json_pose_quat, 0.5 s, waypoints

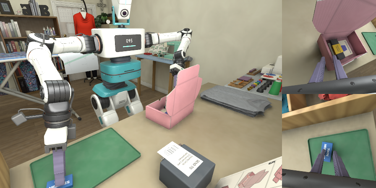R 550 -572 807, 13 -19 -97, -94 30 -19, 28. L 466 118 859, 43 -51 -74, -18 -86 49, 28. Base. Camera 944 -595 1213, -69 60 -40, 66 75 0
{"right": {"position": [0.550, -0.572, 0.807], "rotation": [0.002, 0.579, -0.807, 0.117], "gripper": 0.028}, "left": {"position": [0.466, 0.118, 0.859], "rotation": [0.268, 0.933, -0.026, 0.240], "gripper": 0.028}, "base": [0.000, 0.000, 0.000]}

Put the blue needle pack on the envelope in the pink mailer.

{"right": {"position": [0.548, -0.571, 0.825], "rotation": [0.045, 0.576, -0.814, 0.058], "gripper": 0.056}, "left": {"position": [0.467, 0.120, 0.852], "rotation": [0.257, 0.937, -0.025, 0.235], "gripper": 0.026}}
